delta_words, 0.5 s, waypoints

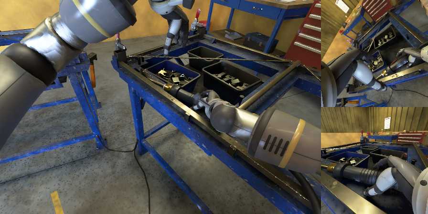R 140 383 458, -44 69 57, 64 -21 74, 63, tips 13 0 105, 18 77 106, 3 76 106, -10 77 102, -23 85 87. L 41 173 441, -7 100 2, -58 -3 -81, 74, tips 13 4 104, 18 -83 105, 3 -83 105, -11 -83 102, -23 -83 88. Camera 521, 0 67 74, 100 0 0

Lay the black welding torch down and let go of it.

R up 33 near 1 tipaway 0 close 1t500501500i500500500m500500500r500500500l499502498 L up 1 open 1t500499500i500500500m500499500r500500500l499501500
